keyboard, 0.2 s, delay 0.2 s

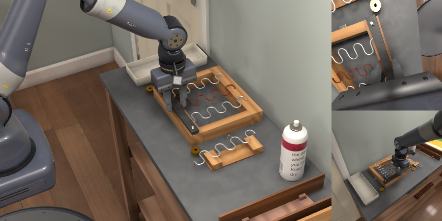R -38 929 1169, 0 100 1, -91 1 -41, 32. Camera 985, -4 63 78, 100 7 0

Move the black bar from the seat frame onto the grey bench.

> x32
